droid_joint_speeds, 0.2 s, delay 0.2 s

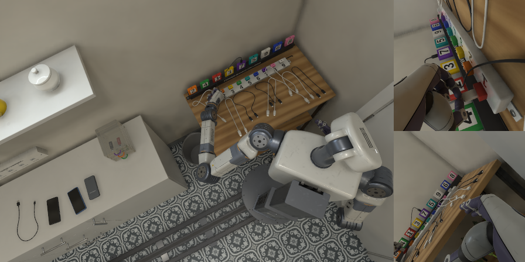R joints -25 12 -10 104 112 -45 -20, 345 -33 841, -3 100 3, 100 3 2, 96, tips 15 -12 123, 21 106 124, 4 106 125, -13 107 122, -28 104 102. L joints -49 28 44 114 76 -20 -103, 332 594 888, 55 71 -44, -79 61 0, 0, tips 17 -38 105, 19 -53 107, 7 -44 64, -10 -41 58, -21 -40 52. Torso joints 722. Base. Camera -270 212 2256, 23 25 -94, 42 -90 -13

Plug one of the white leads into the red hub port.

[0.00, 0.00, 0.01, -0.01, 0.02, -0.02, -0.01, 0.00, 0.000, 0.000, 0.000, 0.000, 0.000, 0.000, 0.000, 0.000, 0.000, 0.000, 0.000, 0.000, 0.000, 0.000, 0.000, -0.02, -0.01, 0.03, 0.06, -0.03, -0.03, 0.05, 0.87, 0.000, 0.008, 0.003, -0.003, -0.017, 0.002, 0.000, 0.000, 0.000, 0.000, 0.001, 0.006, 0.000, 0.000, 0.000, 0.002, 0.000, 0.000, 0.00]
